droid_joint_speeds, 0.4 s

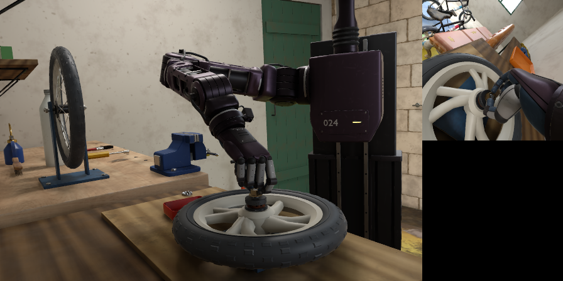R joints 107 46 -115 103 107 -39 -14, 505 -94 109, 0 -1 -100, 47 88 -1, 6, tips 15 26 90, 16 51 92, 6 38 53, -8 34 48, -18 35 43. Torso joints 636. Base. Camera 1036 119 278, -87 -48 -12, -48 88 -6

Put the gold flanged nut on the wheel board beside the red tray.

[-0.48, -0.39, 0.62, -0.98, 0.88, -1.37, -2.43, 1.00, 0.000, 0.000, 0.000, 0.000, 0.000, 0.000, 0.000, 0.000, 0.000, 0.000, 0.002, -0.002, 0.000, 0.000, 0.000, 0.001, 0.000, 0.000, 0.000]
